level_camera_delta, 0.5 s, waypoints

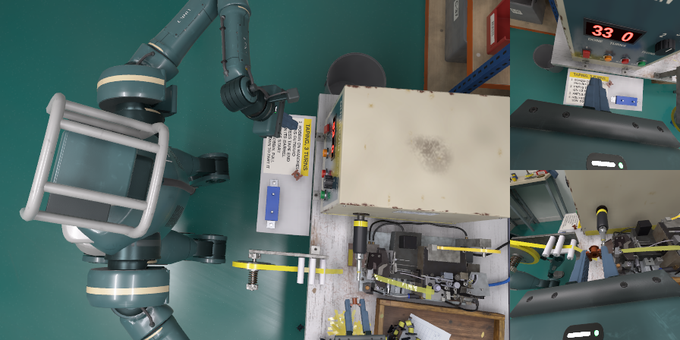R 232 1101 -143, 0 40 91, 100 -8 3, 23. L 86 1059 284, 59 80 -10, -15 -1 -99, 0. Base. Camera 2012, 0 99 16, 100 0 0

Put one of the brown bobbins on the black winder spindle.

R519534515508511510494 L506505442499503494501 B500500500
